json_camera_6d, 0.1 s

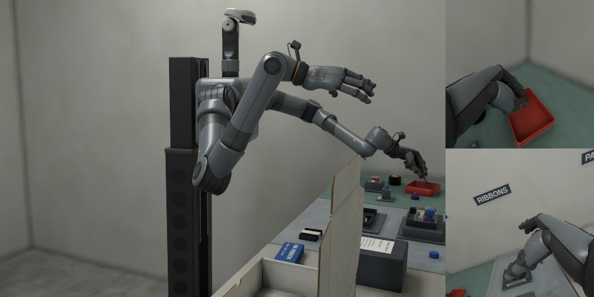R 344 -153 1193, 74 43 52, 58 -1 -82, 96, tips 17 -13 122, 29 106 123, 6 107 125, -18 107 121. L 767 94 1721, 44 87 -23, -75 21 -63, 5, tips 17 -36 123, 24 -58 125, 6 -56 124, -14 -42 56. Base. Camera 1232, 0 -99 -17
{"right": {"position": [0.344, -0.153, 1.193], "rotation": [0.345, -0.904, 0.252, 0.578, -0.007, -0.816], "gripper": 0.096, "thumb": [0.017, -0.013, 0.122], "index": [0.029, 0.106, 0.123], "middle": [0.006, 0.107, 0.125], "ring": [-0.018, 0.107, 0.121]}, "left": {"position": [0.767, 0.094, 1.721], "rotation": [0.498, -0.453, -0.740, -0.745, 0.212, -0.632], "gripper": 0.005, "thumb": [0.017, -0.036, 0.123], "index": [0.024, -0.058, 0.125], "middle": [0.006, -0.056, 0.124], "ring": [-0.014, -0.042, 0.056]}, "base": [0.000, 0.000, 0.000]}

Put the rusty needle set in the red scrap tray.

{"right": {"position": [0.344, -0.153, 1.193], "rotation": [0.344, -0.904, 0.252, 0.578, -0.007, -0.816], "gripper": 0.096, "thumb": [0.017, -0.013, 0.122], "index": [0.029, 0.106, 0.124], "middle": [0.006, 0.107, 0.125], "ring": [-0.018, 0.107, 0.121]}, "left": {"position": [0.766, 0.095, 1.721], "rotation": [0.495, -0.461, -0.736, -0.745, 0.211, -0.633], "gripper": 0.000, "thumb": [0.019, -0.049, 0.119], "index": [0.023, -0.050, 0.122], "middle": [0.006, -0.052, 0.122], "ring": [-0.013, -0.042, 0.056]}, "base": [0.000, 0.000, 0.000]}
